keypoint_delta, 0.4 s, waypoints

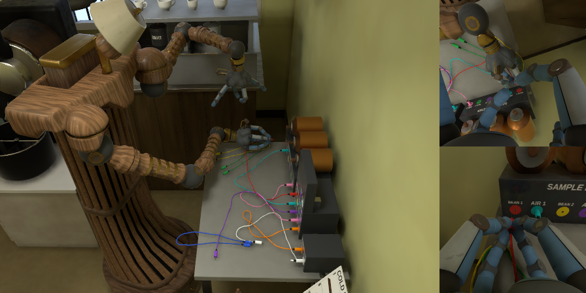R 208 1255 1552, 98 21 3, -13 70 -71, 7, tips 0 -16 179, 12 0 179, 1 11 179, -15 1 179. L 58 1020 1604, 4 100 1, -38 0 92, 23, tips 0 21 163, 146 0 157, 0 -22 163, -146 0 158. Base. Camera 1328, -3 64 77, 100 5 0

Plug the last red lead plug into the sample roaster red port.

R515508511499511477498501488t500513493i481500488m499480488r521499488 L472481553492501503488501491t500500500i500500500m500499500r500500500 B500500500
